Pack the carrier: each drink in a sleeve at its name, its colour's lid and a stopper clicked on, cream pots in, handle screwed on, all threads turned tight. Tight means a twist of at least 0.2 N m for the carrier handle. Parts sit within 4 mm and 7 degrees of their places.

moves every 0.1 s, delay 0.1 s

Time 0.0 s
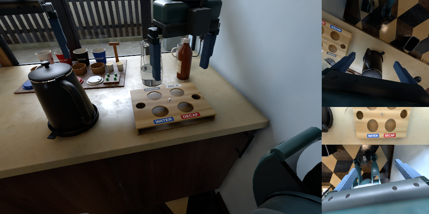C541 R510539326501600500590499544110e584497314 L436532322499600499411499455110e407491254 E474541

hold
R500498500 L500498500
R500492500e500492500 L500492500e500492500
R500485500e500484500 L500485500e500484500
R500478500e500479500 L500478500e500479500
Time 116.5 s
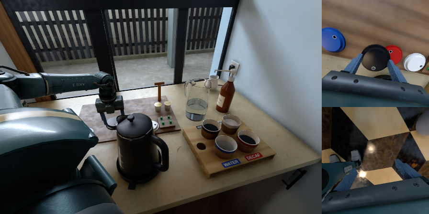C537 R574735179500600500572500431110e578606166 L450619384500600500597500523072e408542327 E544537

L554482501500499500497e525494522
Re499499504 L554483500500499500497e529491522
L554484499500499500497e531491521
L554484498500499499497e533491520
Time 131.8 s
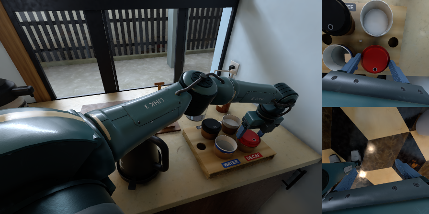C537 R574736179500600500572500431110e578606166 L587614355497598517599501511082e518545325 E544537

hold
hold
L500494500
L499486501500501500500
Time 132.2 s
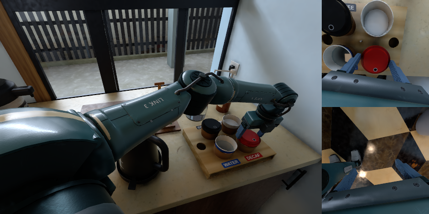C537 R574736179500600500572500431110e578606166 L587614355497598517599501511082e517544326 E544537

L492479502500502500500
L482477505499504500497
L469479509499506500500
L457482512499509500500
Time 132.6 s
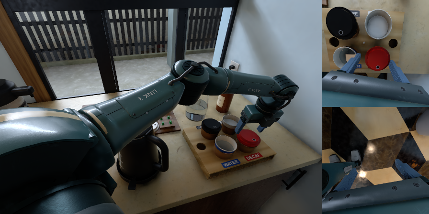C537 R574736179500600500572500431110e578606166 L582606357498599517600501507079e508537334 E544537

L450486514498511500500
L448488515498511500500
L447490515498511500500
L446491514498511501500
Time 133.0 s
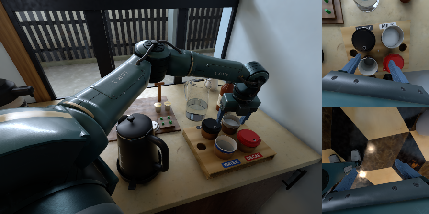C537 R574736179500600500572500431110e578606166 L561600362501599515600500492079e484531345 E544537

L446492514498511501500e445492510
L446494514498512501500
L446495514498512501500
L446495513499511501500
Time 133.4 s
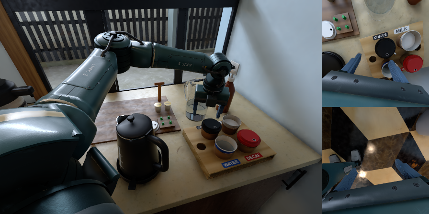C537 R574736179500600500572500431110e578606166 L535596369503599512596500473079e460529348 E544537

L446496513499511501500
L445497512498511501500
L446498512498511501500
L446498511499512501500
